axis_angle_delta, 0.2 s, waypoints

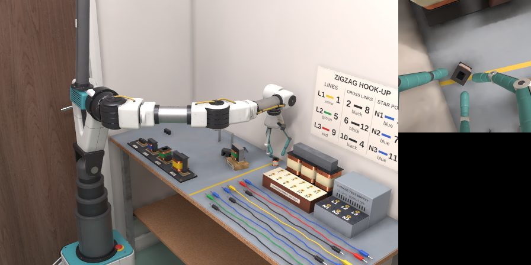R 737 -380 858, 9 1 -100, -72 69 -6, 39, tips 0 -38 200, 18 10 200, -17 10 200. Base. Camera -622 -1761 1837, 51 75 -42, 82 -57 0

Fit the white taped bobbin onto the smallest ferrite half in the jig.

position: -0.1 0.2 -1.4; gripper: 4.0; thumb: 0.0 0.0 0.0; index: 0.0 0.0 0.0; middle: 0.0 0.0 0.0
